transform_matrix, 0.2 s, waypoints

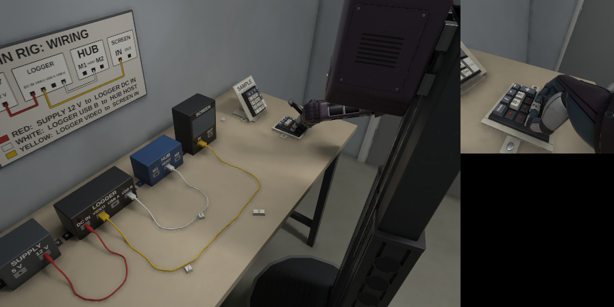R 232 -387 31, 50 -16 -85, -30 -95 0, 7, tips 14 22 90, 16 48 92, 5 36 60, -9 34 54, -18 33 49. Base. Camera 74 677 730, 29 -72 -63, -92 -38 0
matrix: 0.814 -0.300 0.497 0.232 -0.253 -0.954 -0.160 -0.387 0.522 0.005 -0.853 0.031; gripper: 0.007; thumb: 0.014 0.022 0.090; index: 0.016 0.048 0.092; middle: 0.005 0.036 0.060; ring: -0.009 0.034 0.054; little: -0.018 0.033 0.049
base: 0.000 0.000 0.000

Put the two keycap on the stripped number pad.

matrix: 0.802 -0.341 0.490 0.232 -0.289 -0.940 -0.181 -0.388 0.523 0.003 -0.853 0.028; gripper: 0.006; thumb: 0.014 0.023 0.090; index: 0.016 0.046 0.091; ring: -0.009 0.034 0.053; little: -0.017 0.033 0.049
